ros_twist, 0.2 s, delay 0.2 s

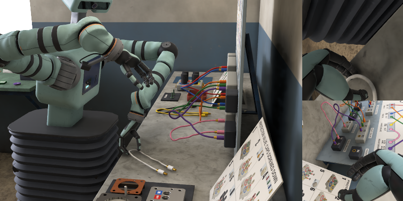R 433 -453 385, 59 -20 -79, 32 95 0, 27, tips 12 19 104, 18 59 105, 3 59 105. L 296 -83 20, 39 -26 -88, 90 31 31, 30, tips 13 -18 104, 18 -61 105, 3 -61 105. Base. Camera 687 -1535 659, -20 94 -28, 98 21 -2

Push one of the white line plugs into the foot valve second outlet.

right_twist: {linear: {x: 0.000, y: 0.000, z: 0.000}, angular: {x: 0.00, y: 0.00, z: 0.00}}
right_gripper: {position: 0.028}
right_thumb: {thumb_x: 0.000, thumb_y: 0.000, thumb_z: 0.000}
right_index: {index_x: 0.000, index_y: 0.000, index_z: 0.000}
right_middle: {middle_x: 0.000, middle_y: 0.000, middle_z: 0.000}
left_twist: {linear: {x: -0.002, y: 0.001, z: 0.088}, angular: {x: 0.00, y: 0.00, z: 0.00}}
left_gripper: {position: 0.031}
left_thumb: {thumb_x: 0.000, thumb_y: 0.000, thumb_z: 0.000}
left_index: {index_x: 0.000, index_y: 0.000, index_z: 0.000}
left_middle: {middle_x: 0.000, middle_y: 0.000, middle_z: 0.000}
cmd_vel: {linear: {x: 0.000, y: 0.000}, angular: {z: 0.00}}
